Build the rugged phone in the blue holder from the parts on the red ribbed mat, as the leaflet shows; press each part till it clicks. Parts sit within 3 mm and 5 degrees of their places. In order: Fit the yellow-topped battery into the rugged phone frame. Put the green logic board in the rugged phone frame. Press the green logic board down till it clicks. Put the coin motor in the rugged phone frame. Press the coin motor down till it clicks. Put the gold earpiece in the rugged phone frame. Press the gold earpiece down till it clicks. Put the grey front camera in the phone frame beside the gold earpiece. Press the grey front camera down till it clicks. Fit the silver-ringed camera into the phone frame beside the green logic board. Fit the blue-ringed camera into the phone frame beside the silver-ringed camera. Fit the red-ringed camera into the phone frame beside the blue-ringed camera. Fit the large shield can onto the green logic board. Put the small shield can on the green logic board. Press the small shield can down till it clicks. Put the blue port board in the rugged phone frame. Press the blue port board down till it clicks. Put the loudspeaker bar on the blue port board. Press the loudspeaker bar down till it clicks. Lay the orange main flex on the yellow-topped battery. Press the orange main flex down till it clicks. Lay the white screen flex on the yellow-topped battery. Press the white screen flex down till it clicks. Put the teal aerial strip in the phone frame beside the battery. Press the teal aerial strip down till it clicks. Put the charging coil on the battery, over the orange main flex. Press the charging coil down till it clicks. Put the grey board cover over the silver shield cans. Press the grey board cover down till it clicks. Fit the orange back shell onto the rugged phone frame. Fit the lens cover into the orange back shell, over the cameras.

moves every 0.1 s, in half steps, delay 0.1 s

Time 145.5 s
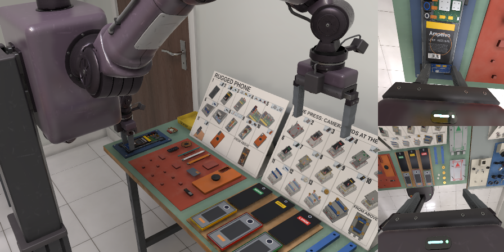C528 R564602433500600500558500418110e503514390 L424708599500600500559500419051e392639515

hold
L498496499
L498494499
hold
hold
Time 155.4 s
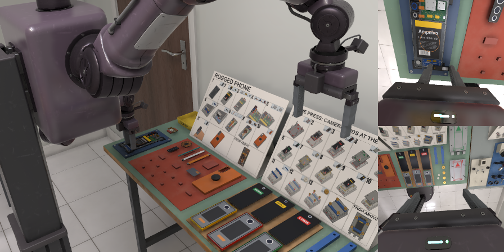C528 R564602433500600500558500418110e503514390 L426705594500600499558500419043e391638511

L484502518
L491500506
hold
hold
hold
hold
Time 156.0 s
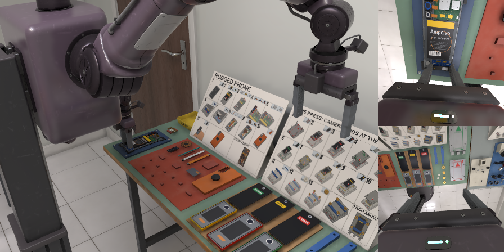C528 R564602432500600500558500418110e503514390 L423705598499600500558500419043e392639515

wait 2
L498504499501500498500
L498508499
L498508499
L498508499
L498508499
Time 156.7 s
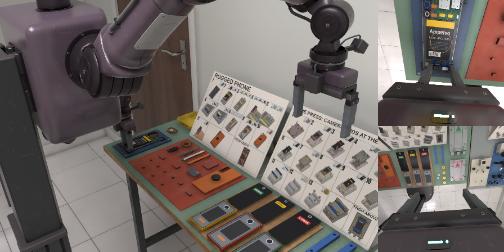C528 R564602433500600500558500418110e503514390 L423707598500600500558500419043e392639514

L498506499500500500510
L498502499500500500505
L497500501
hold
hold
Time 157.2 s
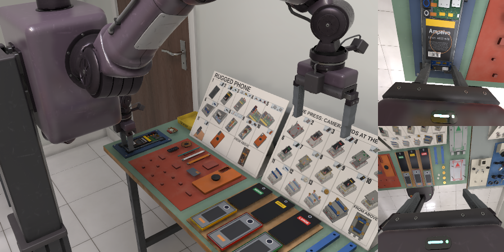C528 R564602433500600500558500418110e503514390 L423708598500600500558500419053e391638515

L498494499
L498488499
hold
L497496501
L497498501501500498460
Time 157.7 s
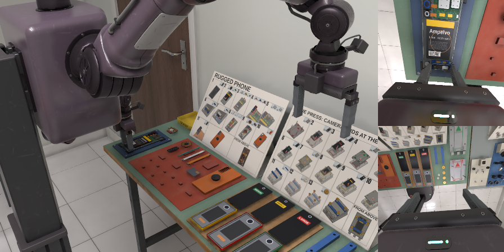C528 R564602433500600500558500418110e503514390 L423707598500600500558500419048e392638514

L499500502501500498460
L498500499500500500466
hold
hold
hold
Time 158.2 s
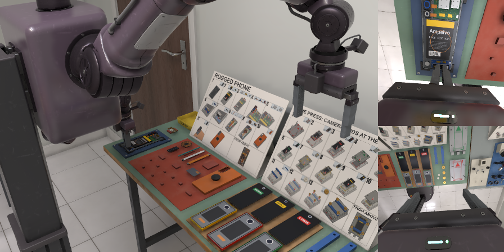C528 R564602433500600500558500418110e503514390 L423706598500600501558500419005e392638514

hold
hold
hold
L497506501
L498512499
L498512499
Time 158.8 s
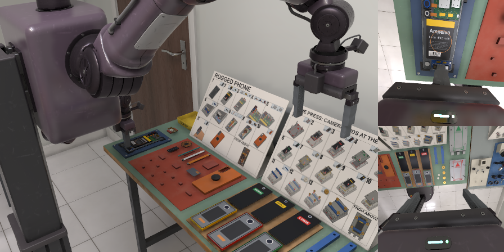C528 R564602433500600500558500418110e503514390 L423707598500600501558500419000e391638514

L498514496
L496520495
L497522493
hold
hold
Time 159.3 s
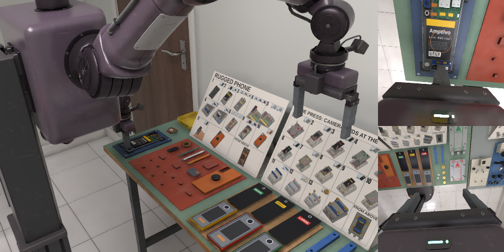C528 R564602432500600500558500418110e504514390 L423708598500600502559501419000e391638514

L498508496
L500494500
L504486498
L512480493498500499522
L537486484
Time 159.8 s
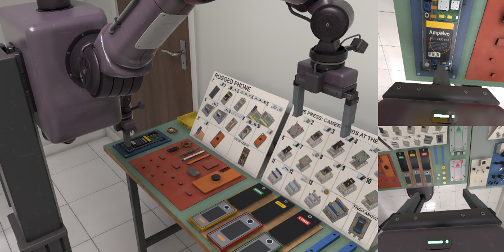C528 R564602433500600500558500418110e503514390 L424706598500600500558500419000e392639514

L567494474
L583498471
L592500469
L593498467
L592498465
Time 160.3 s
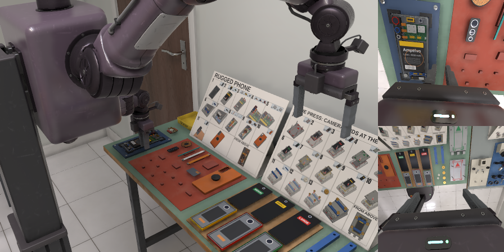C528 R564602432500600500558500418110e503514390 L442705591500600500559500419022e393639516

L592500465
L593498467
L593498467
L591498466
L591498466
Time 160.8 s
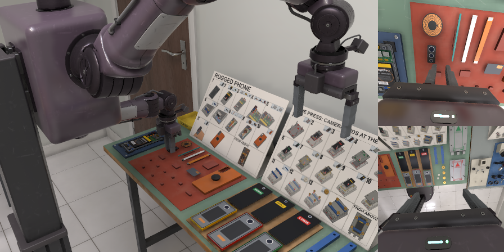C528 R564602432500600500558500418110e503514390 L469705582500600500559500419022e400638523

L591498466
L585498469
L571498475
L548498481
L527498489
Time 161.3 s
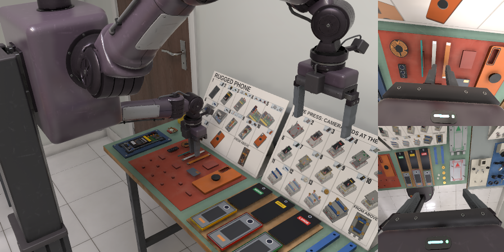C528 R564602432500600500558500418110e503514390 L495705573500600500558500419022e415635529

hold
L500498500
hold
hold
hold
L497508501
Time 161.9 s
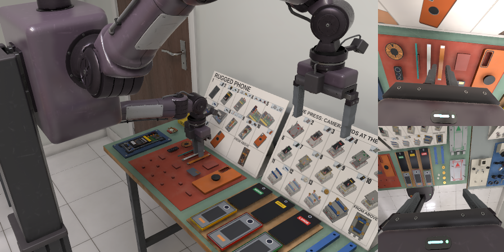C528 R564602432500600500558500418110e503514390 L497705572500600500558500419022e418634529

L496518499502502501500
L496520499
L496516499500500500500
L497512501
L497506501
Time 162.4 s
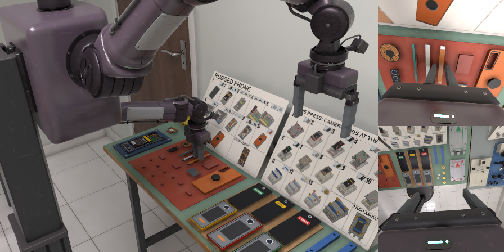C528 R564602433500600500558500418110e503514390 L497709572500600500558500418022e419634530

L497502501
hold
L497498501500500500487
hold
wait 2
L498500499
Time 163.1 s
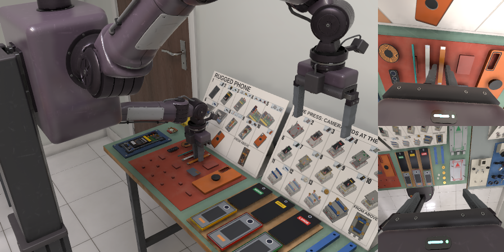C528 R564602432500600500558500418110e503514390 L497710572500600500558501418021e419634530

L498500499501500498496
hold
hold
L497494501
L497486501
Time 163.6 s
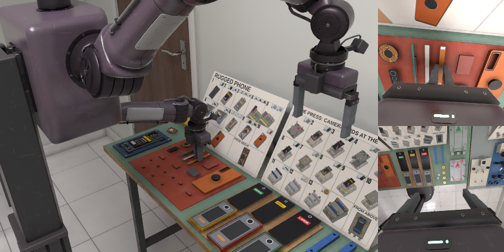C528 R564602432500600500558500418110e503514390 L497710572500600501558501418011e419634530

L490474505
L474466514
L451470528
L427484543
L411494552
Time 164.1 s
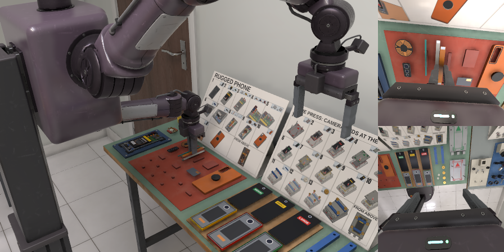C528 R564602432500600500558500418110e503514390 L489703576500600501558501418011e413635529

L409498555
L410500554
L410500554499498502500
L409500555
L409498555500500500500
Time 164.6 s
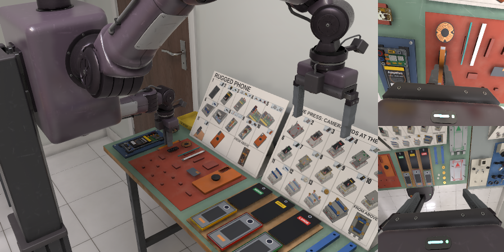C528 R564602433500600500558500418110e503514390 L467703590500600500558500419011e402638526

L408500553
L411504552
L418508549
L429510542
L447510530
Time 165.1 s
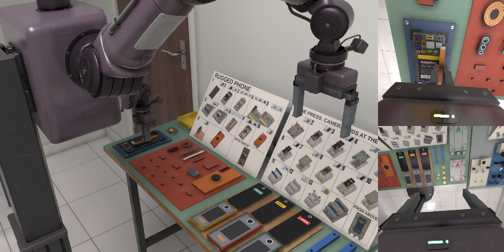C528 R564602432500600500558500418110e503514390 L443704604500600500558500419011e398638526

L469506518
L485502509
L493500503
hold
hold
hold
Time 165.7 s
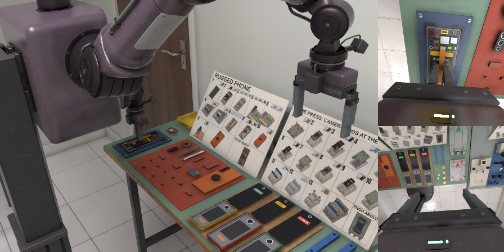C528 R564602433500600500558500418110e503514390 L435705609500600500558500419011e397638527

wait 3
L498504499
L498510499
L498510499
L498508499500500500510
L497506501500500500505
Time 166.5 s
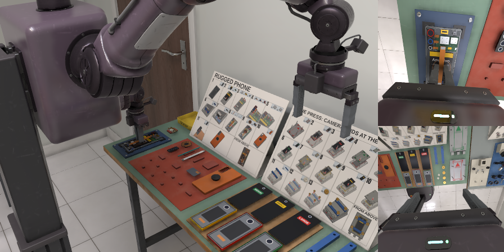C528 R564602433500600500558500418110e503514390 L435707609500600500558500419011e397638528

L497502501
hold
hold
hold
L498498499
L498494499
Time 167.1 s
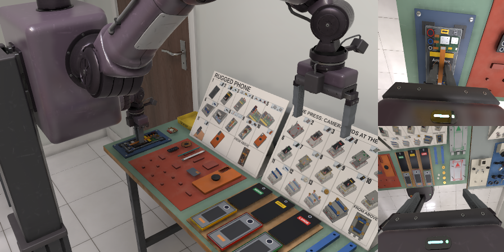C528 R564602433500600500558500418110e503514390 L435708609500600500558500419016e397638528

L498490499
L498492499
hold
hold
L497500501500500500484
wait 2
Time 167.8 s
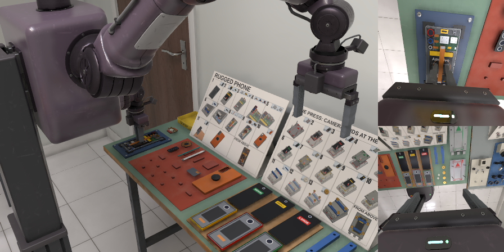C528 R564602433500600500558500418110e503514390 L435706609500600500558500419016e397638528

hold
hold
hold
hold
L498504499
L498510499
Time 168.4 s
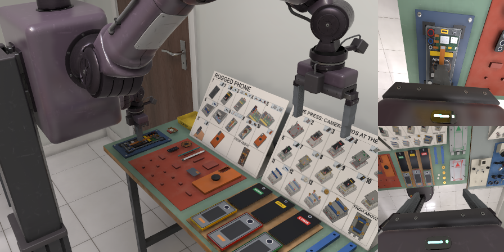C528 R564602433500600500558500418110e503514390 L435707609500600500558500419000e397638528

L497512498
L495512497
L496518495
L494522494
L494522494
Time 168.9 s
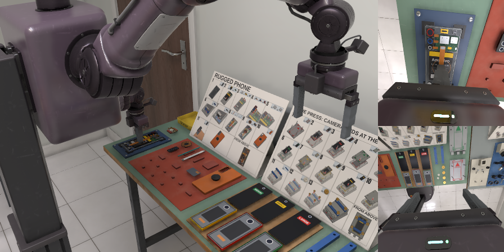C528 R564602432500600500558500418110e503514390 L435708609500600501558501419000e397638528

hold
hold
L497508498
L497494501
L501486498
L509480494498500499520
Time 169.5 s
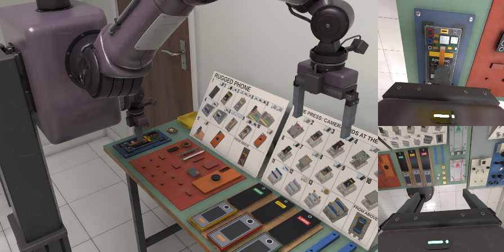C528 R564602433500600500558500418110e503514390 L435707609500600500558500419000e397638528

L533484479
L560492467
L577498459
L583500456
L584500455
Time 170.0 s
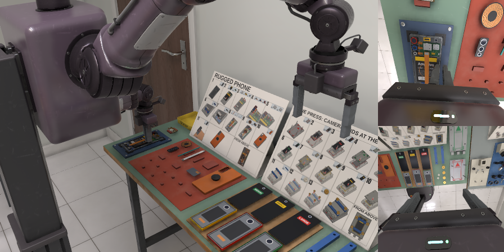C528 R564602432500600500558500418110e503514390 L447705602500600500558500419015e399638527

L584498455
L584498455
L583498454501500498500
L583500454
L583500456
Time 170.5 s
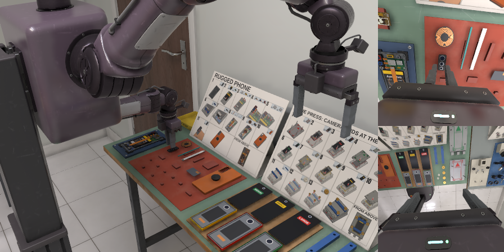C528 R564602433500600500558500418110e503514390 L469705591500600500559500419020e405637529

L576498461
L562498467
L541498477
L520498487
L507498493
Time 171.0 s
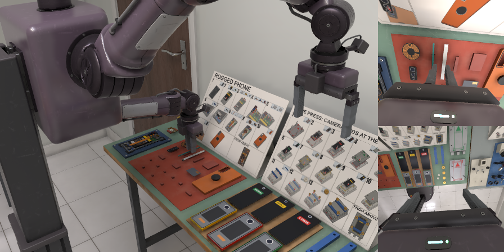C528 R564602432500600500558500418110e503514390 L491705580500600500559500419020e415635531

hold
hold
hold
hold
L497510501
L497520501
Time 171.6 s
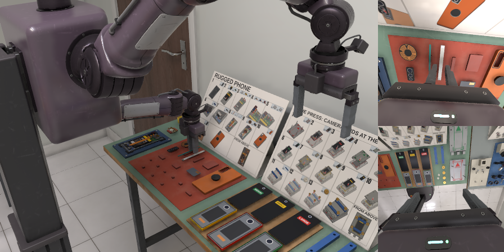C528 R564602433500600500558500418110e503514390 L492705579500600500558500419020e416634531

L497520501500502500500
L497516501
L497512501500500500500
L497508501
L498502499
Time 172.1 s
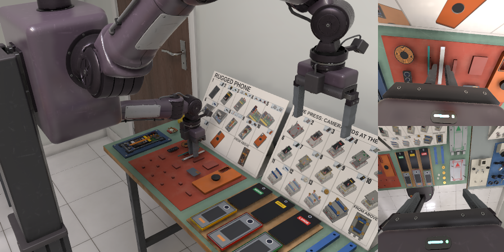C528 R564602433500600500558500418110e503514390 L492709579500600500558500418020e417634532

hold
L496498499500500500487
hold
L497500501
hold
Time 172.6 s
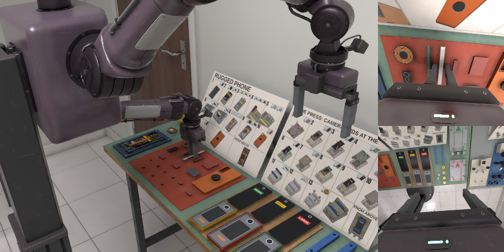C528 R564602432500600500558500418110e503514390 L492710579500600500558500419013e417634532

hold
hold
L497496501500500500497
L497488501
L494480501
L481470507
